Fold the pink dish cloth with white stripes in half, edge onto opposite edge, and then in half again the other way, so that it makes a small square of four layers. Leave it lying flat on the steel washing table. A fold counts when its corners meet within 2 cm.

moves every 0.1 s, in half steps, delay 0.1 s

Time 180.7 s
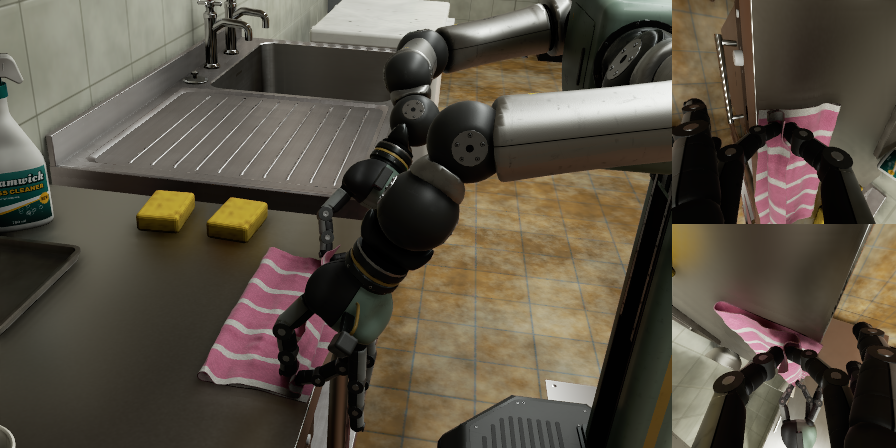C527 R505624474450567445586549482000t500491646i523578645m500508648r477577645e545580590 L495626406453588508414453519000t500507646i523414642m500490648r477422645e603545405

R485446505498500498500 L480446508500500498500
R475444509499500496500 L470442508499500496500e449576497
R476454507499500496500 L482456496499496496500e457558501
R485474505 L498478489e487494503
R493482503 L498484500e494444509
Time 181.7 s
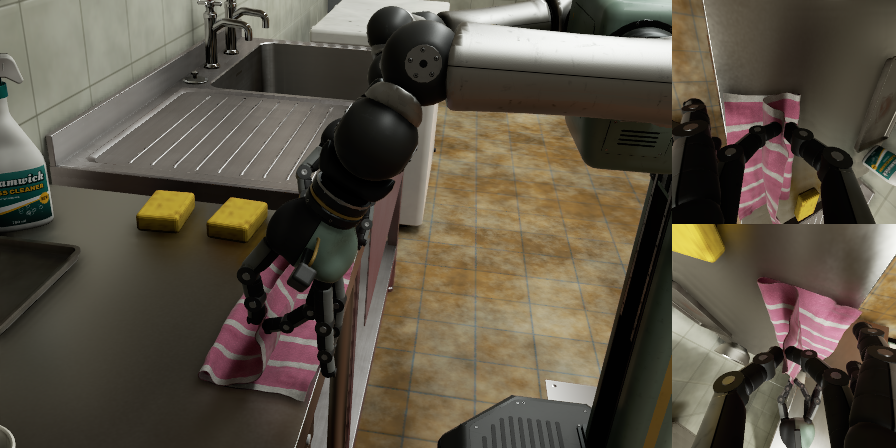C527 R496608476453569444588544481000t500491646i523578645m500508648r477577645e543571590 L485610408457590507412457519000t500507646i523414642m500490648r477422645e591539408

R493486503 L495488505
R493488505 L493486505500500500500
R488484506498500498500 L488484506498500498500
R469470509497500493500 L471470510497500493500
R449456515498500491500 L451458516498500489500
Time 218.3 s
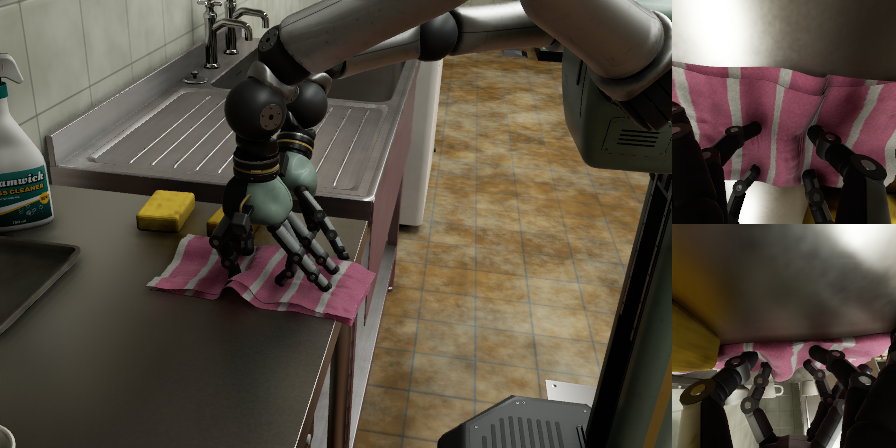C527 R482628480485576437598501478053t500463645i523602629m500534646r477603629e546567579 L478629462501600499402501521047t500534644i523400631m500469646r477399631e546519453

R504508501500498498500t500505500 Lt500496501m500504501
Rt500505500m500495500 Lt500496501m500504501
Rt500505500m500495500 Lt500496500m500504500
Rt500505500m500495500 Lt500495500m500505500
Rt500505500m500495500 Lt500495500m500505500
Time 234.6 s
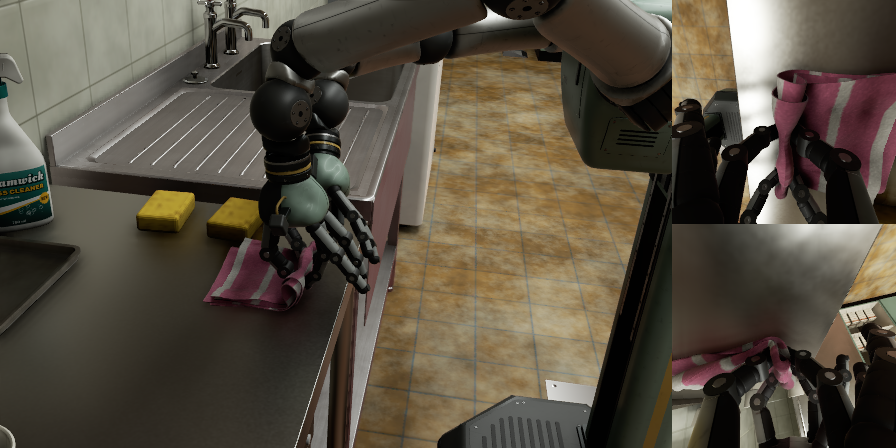C527 R498627476499576435597484480000t500484645i523584642m500503648r477584642e545569582 L494628458515599495404516521000t500513645i523411640m500495647r477422645e549522444

Rt500510496i500496502m500484492r500496502 L504498501500500500500
R503502503t500512496i500496502m500482491
R502490502499502504500t500513495i500497502m500481490r500497502 L502488502502500502500
R502474502500502508500i500497501 L500470500502500509500
R502452502501500515500t500510496i500498501m500484492r500498501 L500450500503500515500
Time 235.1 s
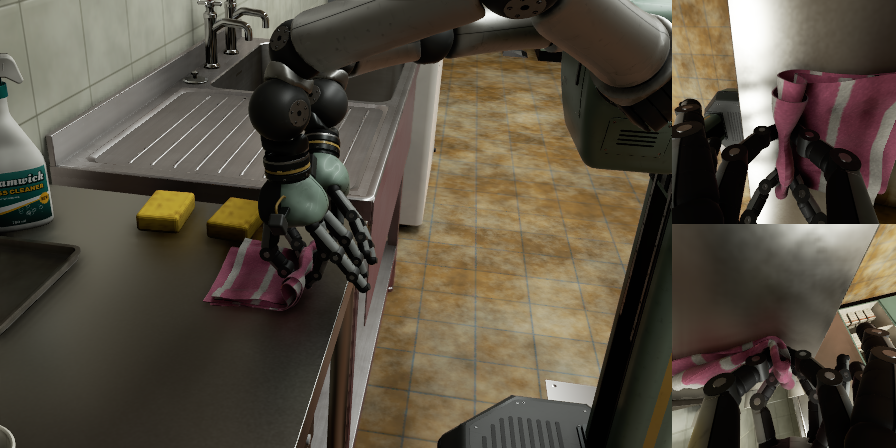C527 R497626476497576435597486479000t500485645i523580644m500502648r477579645e544569584 L493626458514599495403514521000t500513645i523411640m500495647r477422645e551521442

R502434502501500521500t500507498m500489495 L502434502504500519500e542482466
R501428504501500515500i500503499m500490495r500502499 L502428502503500515500e533480479
R500428502i500504498r500504498 L500428502501500504500e515476505
R498430502498500498500i500504498r500505498 L499430504499500496500
R500430502497500493500i500503498r500504498 L497432503497500493500
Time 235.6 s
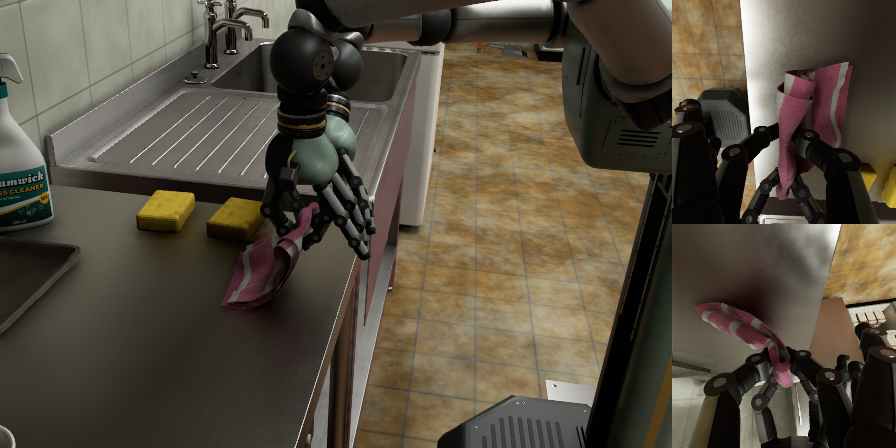C527 R497608476489576436598496479000t500485646i523581644m500503648r477580644e544559586 L493609458503600498402504522000t500513645i523411640m500495647r477422645e560514440

R502432502498500491500i500503499 L499434504498500491500
R502438502499500494500 L503438503498500491500
R504452501499500496500r500501499 L504452501497500493500
R504466501499500496500 L502468500
R502482502 L502482502
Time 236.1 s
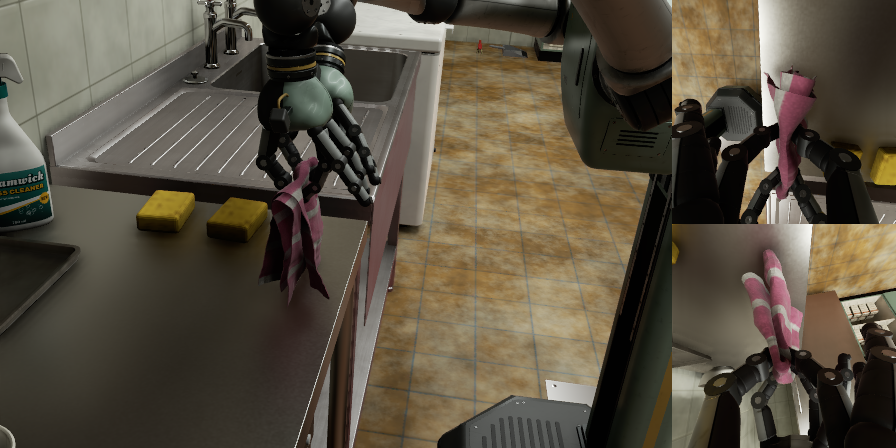C527 R496594476493575435597490479000t500485646i523585642m500503648r477583642e545551582 L492594458510599496403510521000t500513645i523411640m500495647r477422645e559507448

hold
R504498501
hold
hold
hold
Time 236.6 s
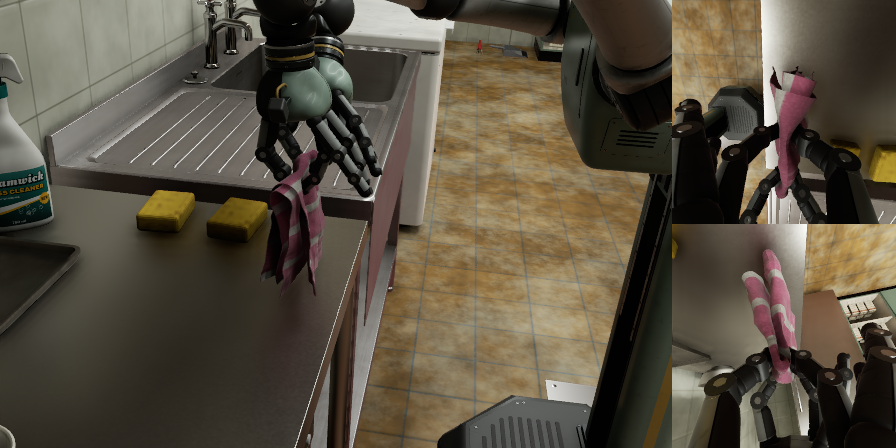C527 R496591476494576435597489479000t500485646i523584642m500503648r477584642e546549581 L492592458510599496403511521000t500513645i523411640m500495647r477422645e559506449

R503498505
R503500505
hold
hold
R503498503
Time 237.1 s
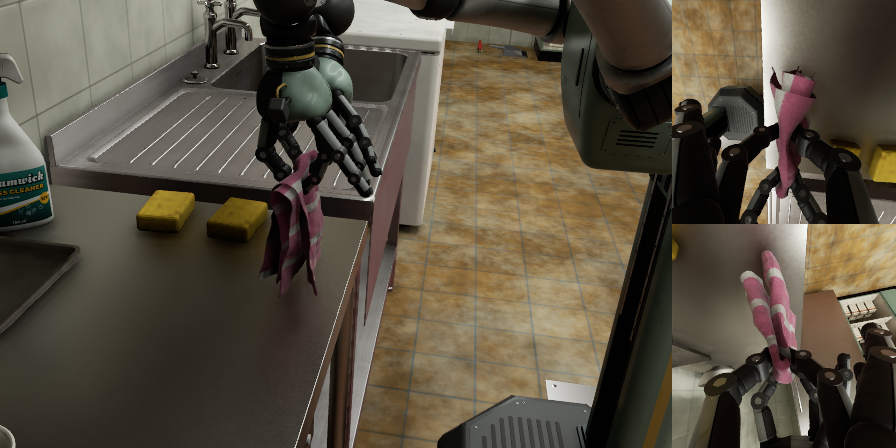C527 R496592476494576435597489479000t500485646i523584642m500503648r477584642e546549581 L492592458510599496403511521000t500513645i523411640m500495647r477422645e559506449

hold
hold
hold
hold
hold
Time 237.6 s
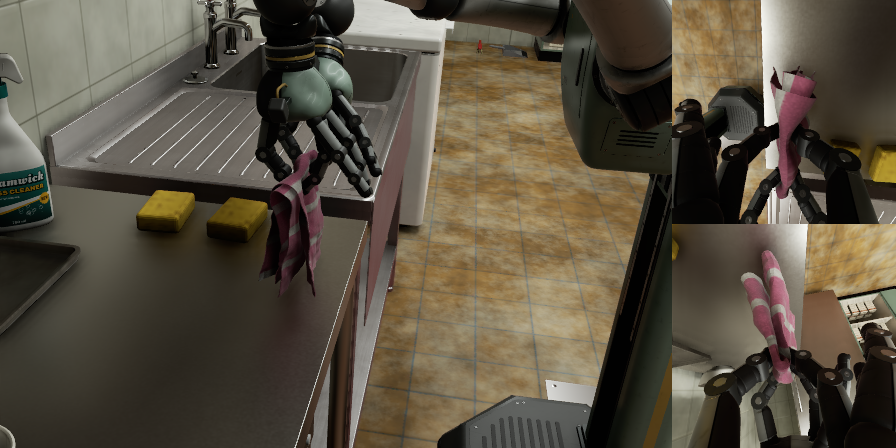C527 R496592476494576435597489479000t500485646i523584642m500503648r477584642e546549581 L492592458510599496403511521000t500513645i523411640m500495647r477422645e559506449

R497510505498500498500 L495512503498500498500
R486524507 L487524505
R474528508500500502500 L473526510500500500500
R467522511501500506500 L465522511501500506500
R462516512502500511500 L462518512502500511500
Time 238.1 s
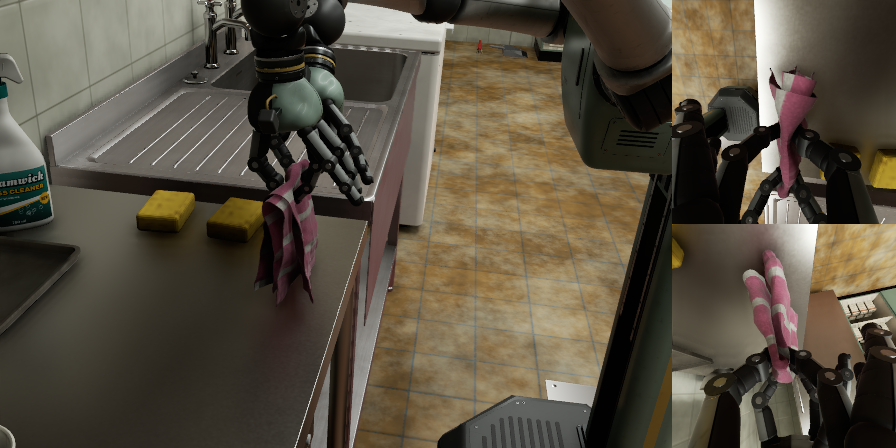C527 R491597477494575434597489479000t500485646i523584642m500503648r477584642e546551579 L487597459511599496403511521000t500513645i523411640m500495647r477422645e554509452

R462514512503500515500e509494479 L462514512505500515500
R464512512504500517500e505494489 L462510512504500519500
R464510512506500520500 L465508511504500519500
R471508512504500519500 L469506509504500517500
R480504508501500513500 L480504508503500513500
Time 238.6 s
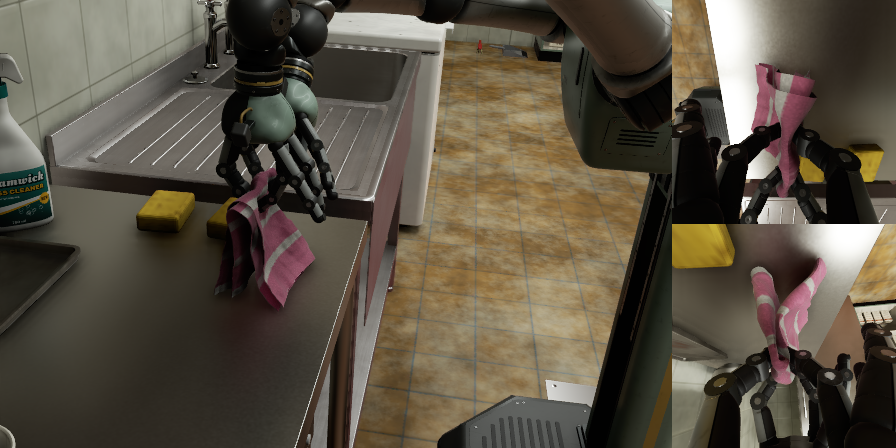C527 R480601480483576437598504479000t500485646i523584642m500503648r477584642e547550577 L476601462496600499402496522000t500513645i523411640m500495647r477422645e553513448

R490500506501502506500 L490500506502500509500
hold
R505498503
hold
hold
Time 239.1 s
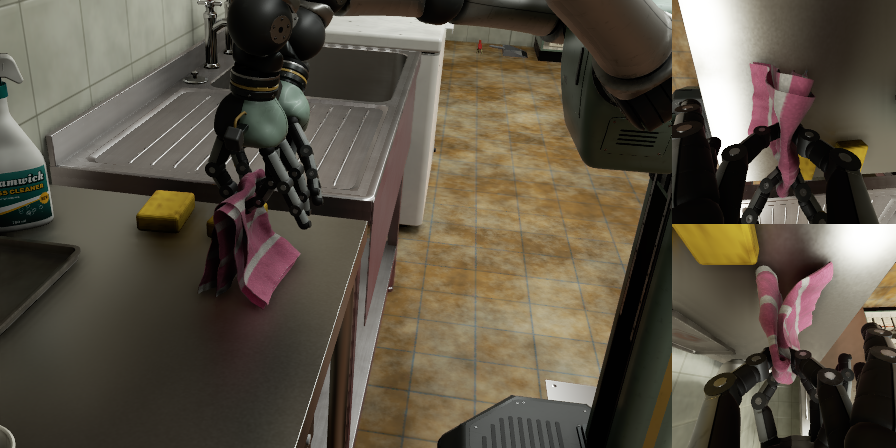C527 R477601480480576438597509479000t500485646i523584642m500503648r477584642e547550578 L474602462491600500403491521000t500513645i523411640m500495647r477422645e554514447

hold
hold
R518508500 L516506500
R533518497 L531516497
R540524495498498498500 L538522494498500498500
R538526494499498496500 L536528494499500496500
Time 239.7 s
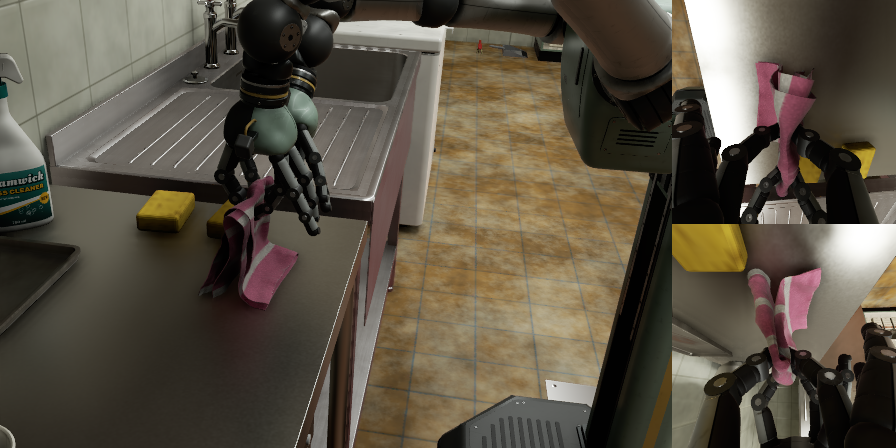C527 R481604480480576438597508479000t500485646i523584642m500503648r477584642e546552581 L478605462491600500403491521000t500513645i523411640m500495647r477422645e556514444

R525536499499500494500 L523536497499500494500
R510544502499500494500 L511542498498500491500
R503540503497500493500 L502538500497500493500
R503526503497500495500 L502526502499500496500
R505512503 L503512503
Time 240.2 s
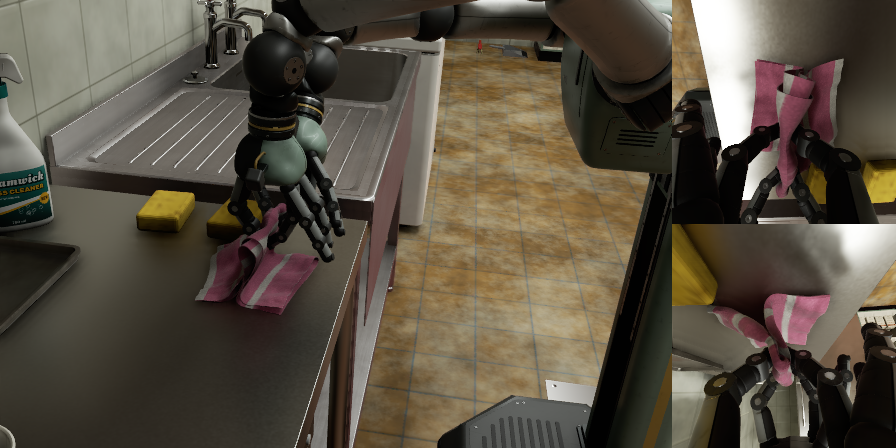C527 R485615479485576436598502479000t500485646i523584642m500503648r477584642e544560584 L481615461498600499402498521000t500513645i523411640m500495647r477422645e553518443

hold
hold
hold
hold
hold
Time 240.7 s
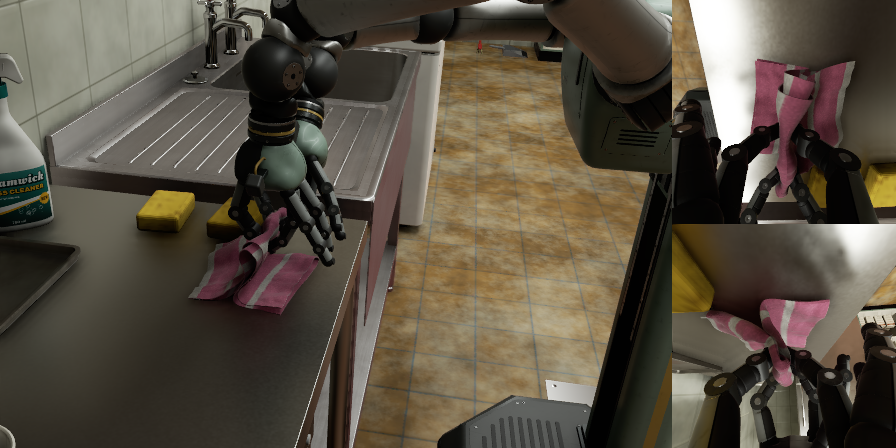C527 R485615479485576436598502479000t500485646i523584642m500503648r477584642e544560584 L482616461498600499402498521000t500513645i523411640m500495647r477422645e553518443

hold
L502496502
hold
hold
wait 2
R487500505503500507500 L488500506501500506500
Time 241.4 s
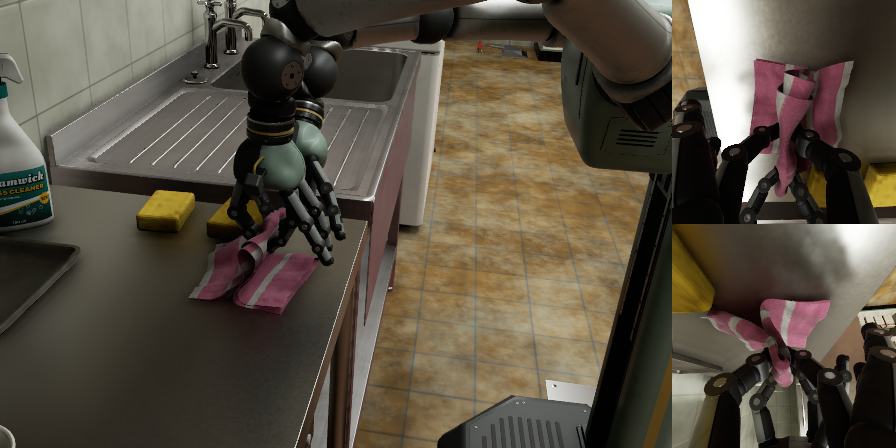C527 R485615479485576436598502479000t500485646i523584642m500503648r477584642e544560584 L481616461498600499402498521000t500513645i523411640m500495647r477422645e553518443

R471502510503500513500 L472502508503500513500
R463502510504500517500 L463502510504500517500
R456504513504500519500 L456504513504500519500
R456508513502500519500 L456508515504500519500
R460512514500500516500 L460510514505500515500
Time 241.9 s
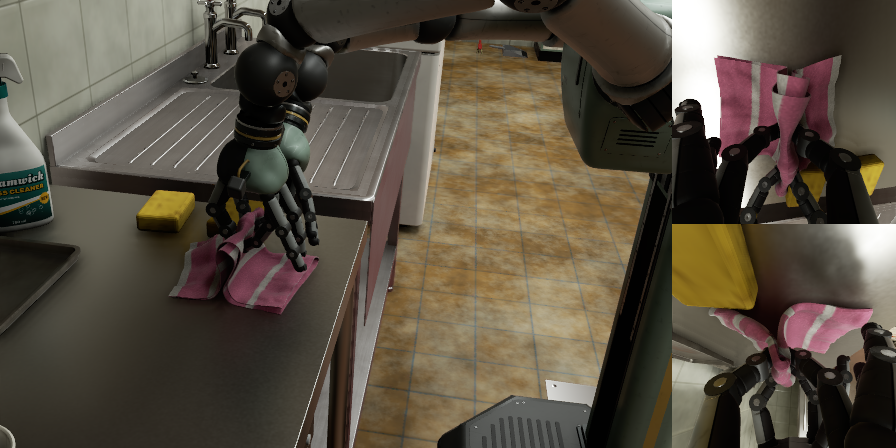C527 R474617481474574439596518480000t500485646i523584642m500503648r477584642e545560581 L470618463483598502404483521000t500513645i523411640m500495647r477422645e552521442

R477514509498500508500 L475512509
R497514503497500497500 L495514503498500498500
R521516499495500487500 L519516498497500487500
R540518497495500478500 L538518494495500478500
R548518495497500477500 L545516492495500478500e483508519
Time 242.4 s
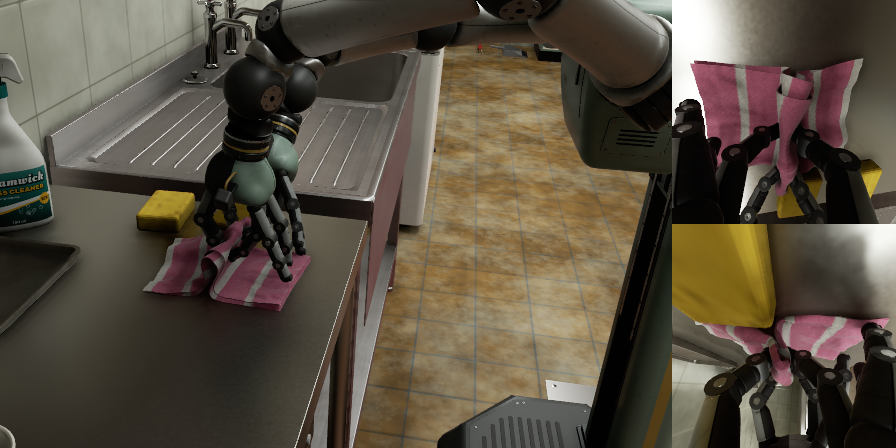C527 R474622481478574436597511479000t500485646i523584642m500503648r477584642e545563580 L470622463489599501403489521000t500513645i523411640m500495647r477422645e548523445

R549514493498500481500 L545514492494500482500e490508510
R541510493499500485500 L539510492497500487500
R529506498500500490500 L528506494498500489500
R518502500 L517502498
R507500504500500498500
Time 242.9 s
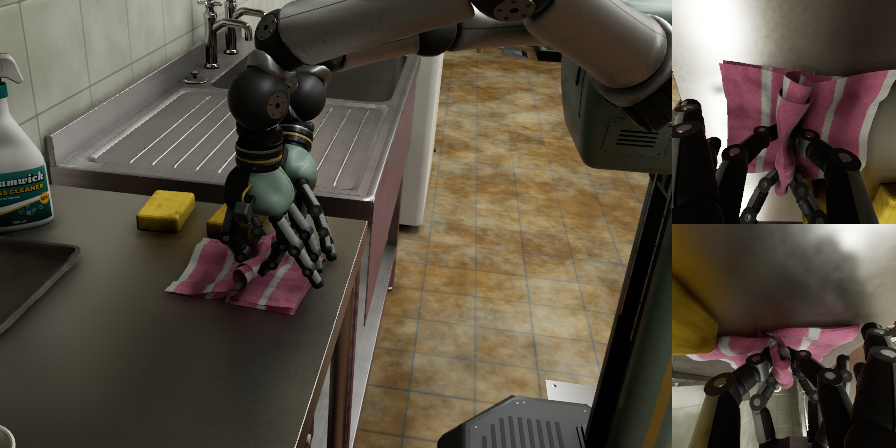C527 R483625479487576436598499479000t500485646i523584642m500503648r477584642e546565579 L479625461500600498402501521000t500513645i523411640m500495647r477422645e548523446

L502498502
hold
hold
R493492505499500506500 L491494504501500504500
R480486508500500510500 L478490507502500509500
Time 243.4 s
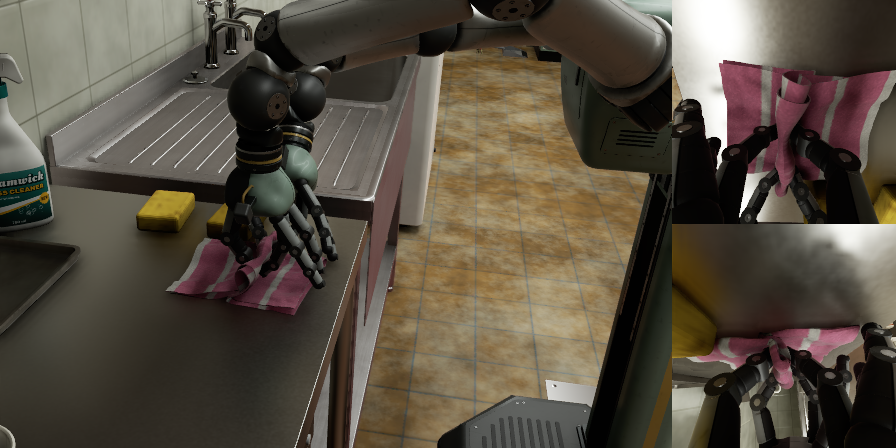C527 R482625479486575436598500479000t500485646i523584642m500503648r477584642e546565580 L478625462499600499402500522000t500513645i523411640m500495647r477422645e547523446

R471484510499500512500 L471488510501500513500
R467484509499500514500 L467488511503500515500
R467488511500500516500 L467490509503500515500
R469488511500500518500 L467490509504500517500
R475490511501500515500 L474492508503500515500
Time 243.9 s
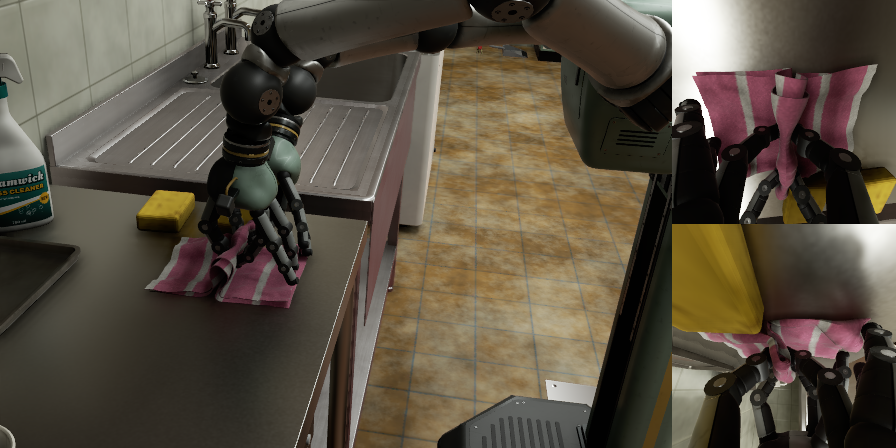C527 R472621482476573436597514480000t500485646i523584642m500503648r477584642e546563579 L468623464486599501403486521000t500513645i523411640m500495647r477422645e548524445

R482492508502500511500 L482492508502500511500
R493494505501500506500
L500496502502500502500
hold
hold
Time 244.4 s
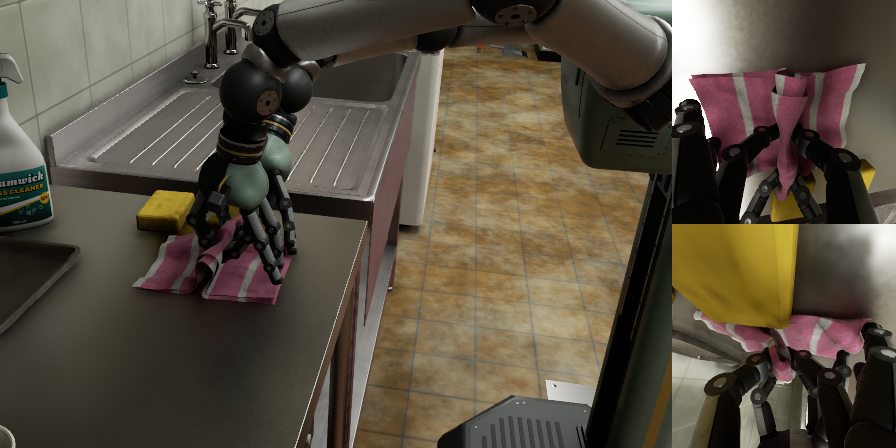C527 R469621482473572436596519480000t500485646i523584642m500503648r477584642e546563579 L465622464481598502404481521000t500513645i523411640m500495647r477422645e548524444

hold
hold
L504498501
hold
L504498501
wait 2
R516502502495500493500 L515502499497500493500
R529508498494500482500 L528508496497500487500
R536510496495500478500 L534510495496500483500
